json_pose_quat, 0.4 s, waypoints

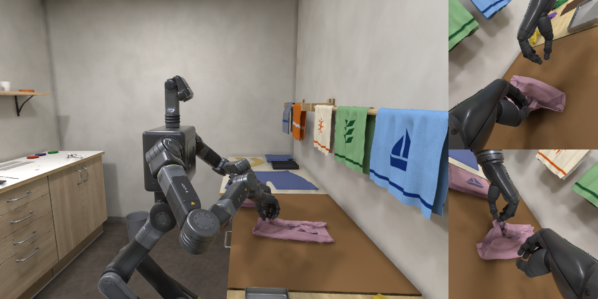R 397 -87 916, 13 12 -98, 73 66 17, 7, tips 15 36 124, 21 58 126, 4 58 125, -13 59 122, -28 61 110. L 394 58 894, 13 -11 -99, -76 63 -17, 0, tips 16 -41 123, 21 -56 125, 4 -56 125, -13 -51 122, -27 -53 109. Base. Camera 287 -1149 1390, -6 98 -18, 100 6 -1
{"right": {"position": [0.397, -0.087, 0.916], "rotation": [0.034, 0.406, 0.909, 0.080], "gripper": 0.007, "thumb": [0.015, 0.036, 0.124], "index": [0.021, 0.058, 0.126], "middle": [0.004, 0.058, 0.125], "ring": [-0.013, 0.059, 0.122], "little": [-0.028, 0.061, 0.110]}, "left": {"position": [0.394, 0.058, 0.894], "rotation": [0.036, -0.425, 0.901, -0.078], "gripper": 0.000, "thumb": [0.016, -0.041, 0.123], "index": [0.021, -0.056, 0.125], "middle": [0.004, -0.056, 0.125], "ring": [-0.013, -0.051, 0.122], "little": [-0.027, -0.053, 0.109]}, "base": [0.000, 0.000, 0.000]}

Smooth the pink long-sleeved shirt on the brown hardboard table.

{"right": {"position": [0.380, -0.104, 0.909], "gripper": 0.021, "thumb": [0.015, 0.029, 0.124], "index": [0.021, 0.065, 0.126], "middle": [0.004, 0.065, 0.125], "ring": [-0.013, 0.066, 0.122], "little": [-0.028, 0.068, 0.110]}, "left": {"position": [0.375, 0.054, 0.863], "thumb": [0.017, -0.051, 0.120], "index": [0.021, -0.048, 0.122], "middle": [0.004, -0.051, 0.123], "ring": [-0.013, -0.050, 0.122], "little": [-0.027, -0.052, 0.109]}}
